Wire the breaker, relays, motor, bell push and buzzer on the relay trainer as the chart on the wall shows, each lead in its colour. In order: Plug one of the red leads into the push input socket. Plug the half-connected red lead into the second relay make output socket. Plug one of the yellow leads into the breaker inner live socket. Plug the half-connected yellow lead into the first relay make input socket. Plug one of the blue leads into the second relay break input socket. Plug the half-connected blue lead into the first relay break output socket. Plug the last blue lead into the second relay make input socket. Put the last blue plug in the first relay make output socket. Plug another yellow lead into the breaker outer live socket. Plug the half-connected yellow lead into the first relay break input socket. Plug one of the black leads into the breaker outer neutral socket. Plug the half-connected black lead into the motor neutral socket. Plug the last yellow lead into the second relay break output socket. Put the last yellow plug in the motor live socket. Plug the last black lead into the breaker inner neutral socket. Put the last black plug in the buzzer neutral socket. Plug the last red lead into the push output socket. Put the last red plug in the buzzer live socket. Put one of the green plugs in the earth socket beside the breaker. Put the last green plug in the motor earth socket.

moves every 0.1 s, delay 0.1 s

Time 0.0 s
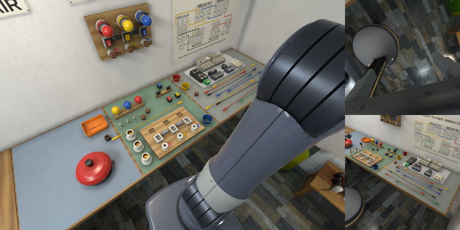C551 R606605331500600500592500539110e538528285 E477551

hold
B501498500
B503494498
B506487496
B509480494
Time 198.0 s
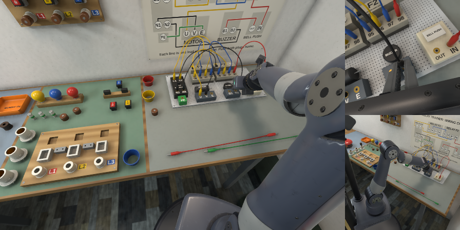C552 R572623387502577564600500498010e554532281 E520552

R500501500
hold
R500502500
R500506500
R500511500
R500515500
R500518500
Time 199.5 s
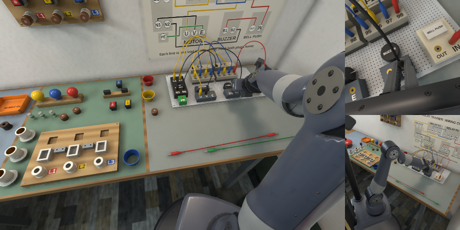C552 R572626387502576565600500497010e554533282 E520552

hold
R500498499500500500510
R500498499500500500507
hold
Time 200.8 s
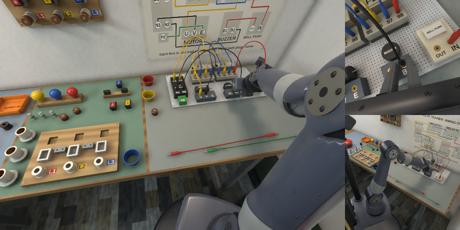C552 R572624386502577564600500497017e553532280 E520552

R502477484497496500500
R503477482493492500500
R504479481490488499500
R505484481487485498500
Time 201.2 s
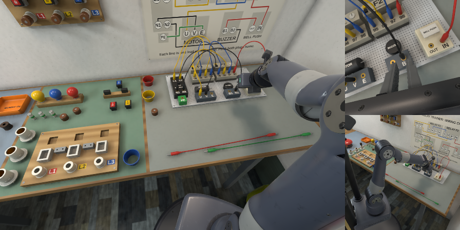C552 R573615379498580560600500504017e553529272 E520552

R506490481485483497500
R507496481484482496500
R508500481484482496500
R507503481484481494500
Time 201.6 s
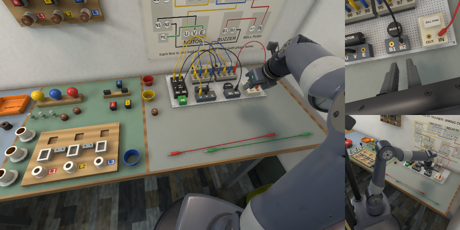C552 R575610371489591539596499529017e554529273 E520552

R507505480484481493500
R507505480486482492500
R507505481487482491500
R506504482487481490500
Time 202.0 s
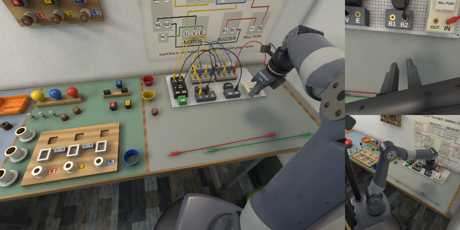C552 R578611364490598517585500552017e556531277 E520552

R507504481487481489517
R507505481488482488500
R507505481489481487500
R507504481491481486500
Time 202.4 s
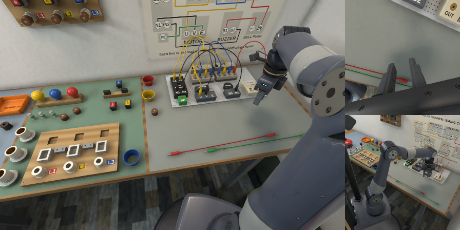C552 R582614355506600495565500576031e555532280 E520552

R507503482492482486500
R506504481492482485500
R506504482493481485500
R507504482495481484500
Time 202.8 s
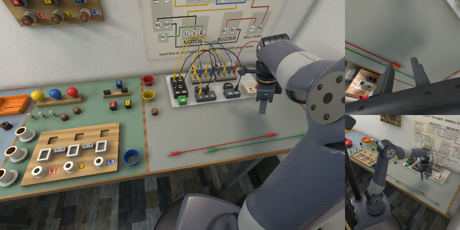C552 R584615348527595487543500590034e551530277 E520552

R507504482496482484500
R506505481497482484500
R506506482498482484500
R506506482500482484500
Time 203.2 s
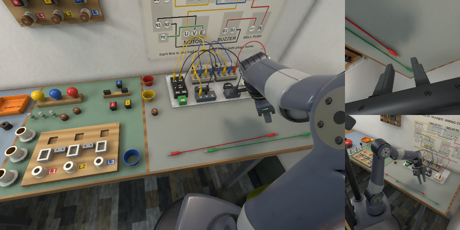C552 R588618339555583493512500599034e547528269 E520552

R505508483501482485500
R504508486501486488500
R504509489501489490500
R503507493501493494500
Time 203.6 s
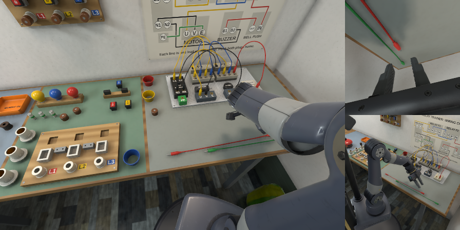C552 R590621332572569510486500599034e545526261 E520552

R501505496500497497500
R501503498500499499500
hold
hold
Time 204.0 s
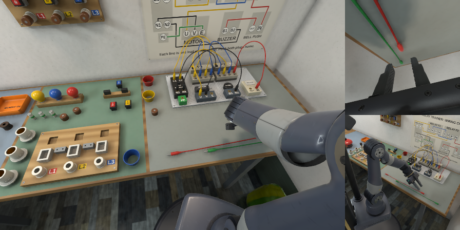C552 R590624330575564516480500598034e545526261 E520552

R500499500
R500500500500500500482
R502502500
R505505501
R509509502
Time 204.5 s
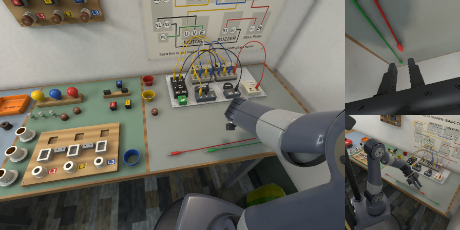C552 R591624330575564516479500598019e545526261 E520552

R511513503
R512516502
R511516502
R508513501
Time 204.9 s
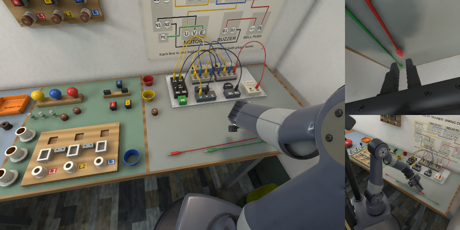C552 R595630331575564516479500598016e547528267 E520552

R505511501
R503508500
R502505500
R501502500500501500500
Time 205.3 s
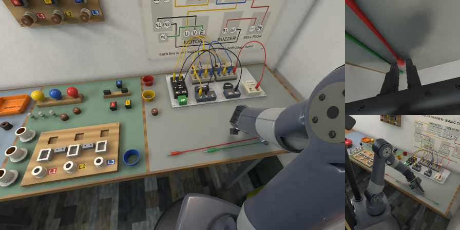C552 R597634332575564516479500598016e548529273 E520552

hold
R501500499500500500484
hold
R500500500
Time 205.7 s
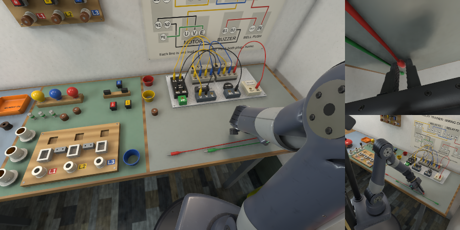C552 R598635332575564515480500598011e548529274 E520552

R500500500
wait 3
R500497500
R499492500
R499487500500501502500
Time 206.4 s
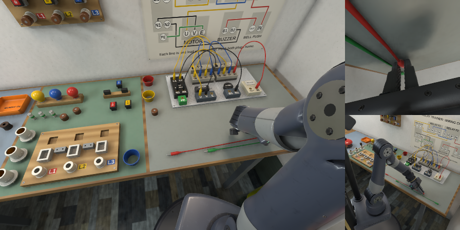C552 R598635332575564515480500598010e548529273 E520552

R498483502500504503500
R499481506499507506500
R499482509498510509500
R499485512499514512500
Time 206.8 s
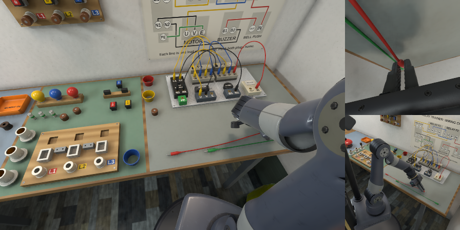C552 R597629333574567512484500599010e547528268 E520552

R499489515500517515500
R499493517501518516500
R500495517502518516500
R500496516503518515500
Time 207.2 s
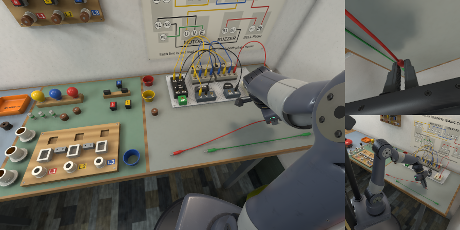C552 R596623340557582495510500600010e550529273 E520552

R499497516504518515500
R499498516505518515500
R499498516506518515500
R499497516507518514500
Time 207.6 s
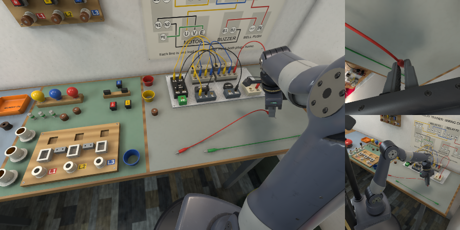C552 R596622347534593487537500593010e554532281 E520552

R499497516508518514500
R499497516510518513500
R499497516511518512500
R498497517511518512500
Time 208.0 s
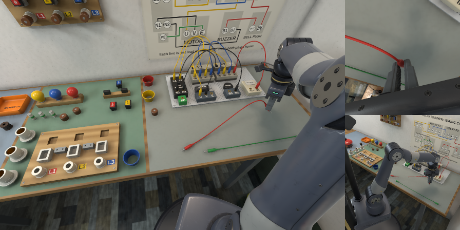C552 R595621354510599492561500579010e560535285 E520552

R498497517511517511500
R499497517512517510500
R499497516514518510500
R498497517514518509500
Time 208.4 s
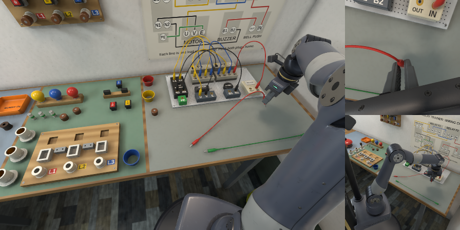C552 R594620362493599509580500560010e563535284 E520552

R498496517514518507500
R498496517515518506500
R498496517516518506500
R499497517516518505500
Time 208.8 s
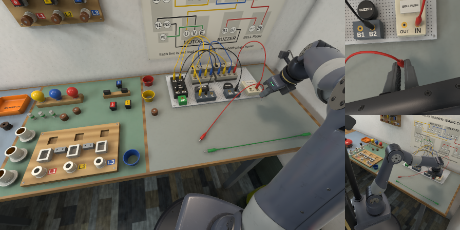C552 R593618370488594533593500536010e563534281 E520552

R499497517515518503500
R498498518514516502500
R497499519513514501500
R497501519510510500500
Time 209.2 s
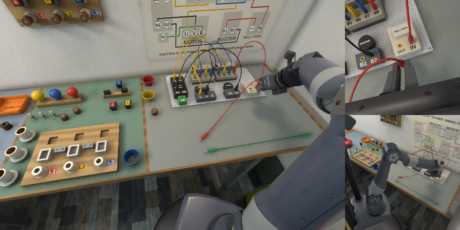C552 R592618378495583556600500509010e561532278 E520552

R497503519506507500500
R498504517503504500500
R498505515
R498504510
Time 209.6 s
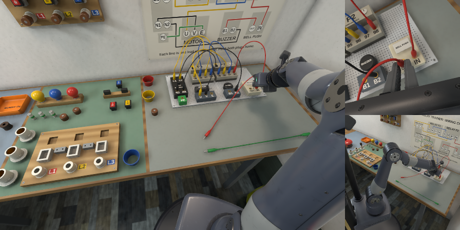C552 R591619387502577564600500497010e560533281 E520552

R498502506
R499500503
hold
hold
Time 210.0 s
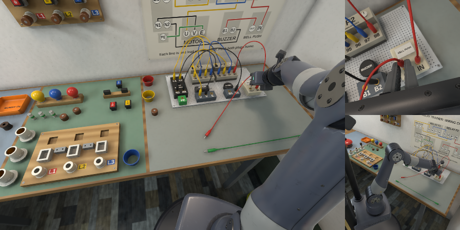C552 R591620390502576564600500497010e560535284 E520552

hold
R501502498
R501504497
R501504497
R500503498
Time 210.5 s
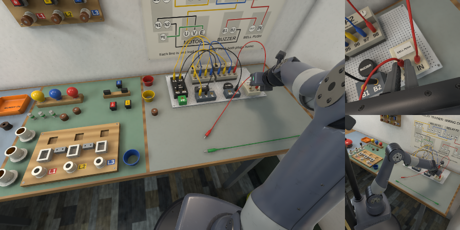C552 R591621390502576564600500497010e561535284 E520552

R500504499
R500504500
hold
R501501499500500500500
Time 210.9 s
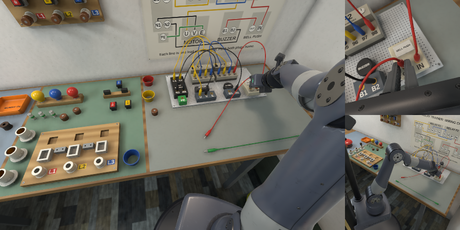C552 R591623390502576565600500497010e561535285 E520552

hold
hold
R500506499
R500511499
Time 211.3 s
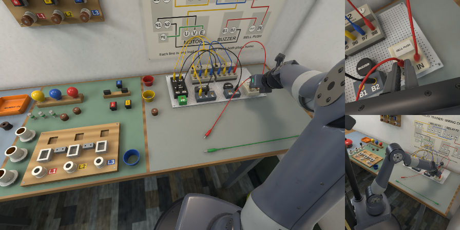C552 R591623390502576565600500498010e561535285 E520552

R501515499
R501517499
R500518499
R500515499
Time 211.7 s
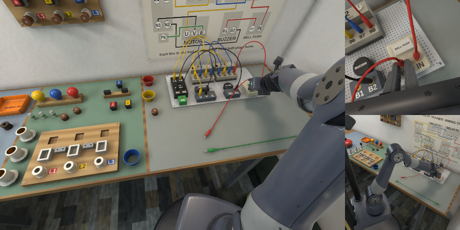C552 R591626390502575566600500498010e562536287 E520552

R500513499
R500509499
R500504499
R500499499
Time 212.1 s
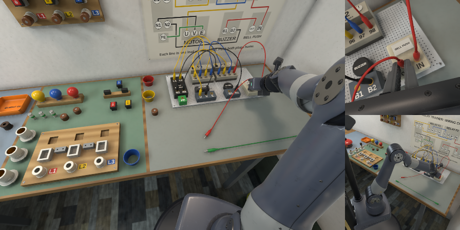C552 R591626390502575567600500497010e562536287 E520552

R500498499
hold
R500497498
hold
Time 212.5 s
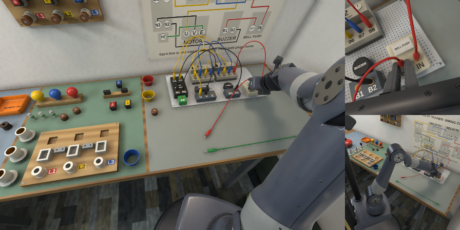C552 R591626390502576565600500497010e561536286 E520552

R500497498500500500510
R500498498500500500507
hold
R500499499
hold
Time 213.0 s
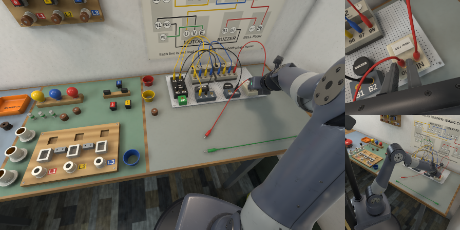C552 R591626390502576565600500497017e561536286 E520552

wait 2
R500499499
R500497497
R500492494
R500487491
R498481487499500500500
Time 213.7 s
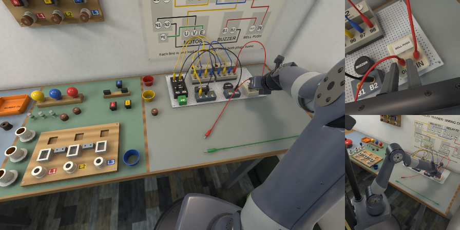C552 R591625389502576565600500497017e561535284 E520552

R495476484496501500500
R490475482492503501500
R485477481488506501500
R480481479483508502500
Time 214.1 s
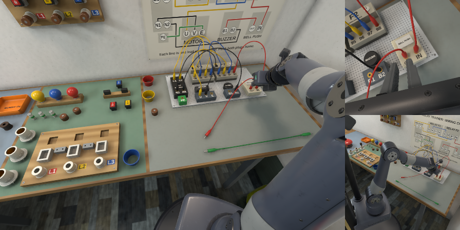C552 R589616383502579561600500496017e557531277 E520552

R477487478479509503500
R476495478478509503500
R475501478478510504500
R474504478478510505500
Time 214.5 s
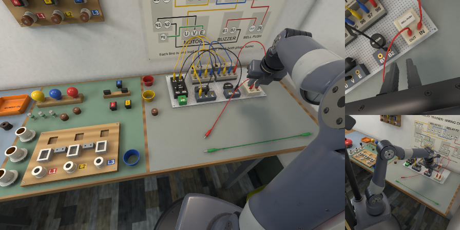C552 R580609374506592538599500484017e553530275 E520552

R474506478479509506517
R474508478479510508500
R474508478478510508500
R474509479479509509500
